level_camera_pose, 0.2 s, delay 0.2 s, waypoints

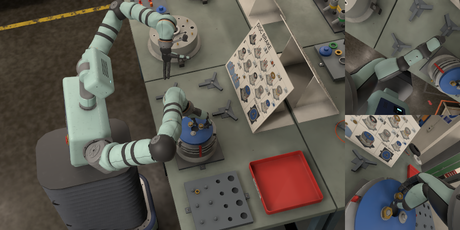R 9 1515 1062, 0 100 0, 99 0 -14, 24, tips 13 21 104, 18 58 106, 3 58 105. L -121 1432 1277, 0 41 -91, 19 -89 -41, 71, tips 101 -4 42, 19 -89 104, 4 -85 108. Base. Camera 2545, -6 80 59, 100 7 0
R502879515500600500599500486024t500500500i500500500m500500500 L470858569500541409519411459071t500500500i500500500m500500500 B500500500

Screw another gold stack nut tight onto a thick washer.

R502879515500600500599500513025t500499500 Li500499500m500499499 B499500500
